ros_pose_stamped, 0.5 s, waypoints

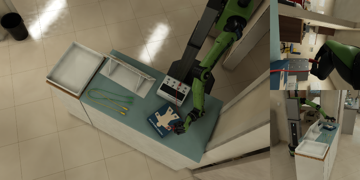R -8 -827 967, -81 -50 -29, 37 -84 40, 1, tips 19 34 106, 18 57 108, 6 44 65, -10 42 57. Base. Camera -117 -1302 2526, -15 36 -92, 90 44 3
pose: {position: {x: -0.0084, y: -0.8273, z: 0.9672}, orientation: {x: 0.802, y: 0.047, z: -0.523, w: 0.283}}
gripper: {position: 0.0012}
thumb: {thumb_x: 0.0186, thumb_y: 0.0343, thumb_z: 0.1058}
index: {index_x: 0.0185, index_y: 0.0570, index_z: 0.1077}
middle: {middle_x: 0.0062, middle_y: 0.0441, middle_z: 0.0649}
ring: {ring_x: -0.0100, ring_y: 0.0422, ring_z: 0.0571}
base: {forward: 0.0000, left: 0.0000, turn_left: 0.000}

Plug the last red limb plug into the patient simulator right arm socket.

pose: {position: {x: -0.0078, y: -0.8276, z: 0.9561}, orientation: {x: 0.801, y: 0.046, z: -0.525, w: 0.284}}
gripper: {position: 0.0005}
thumb: {thumb_x: 0.0186, thumb_y: 0.0384, thumb_z: 0.1041}
index: {index_x: 0.0189, index_y: 0.0530, index_z: 0.1058}
middle: {middle_x: 0.0061, middle_y: 0.0441, middle_z: 0.0651}
ring: {ring_x: -0.0100, ring_y: 0.0422, ring_z: 0.0572}
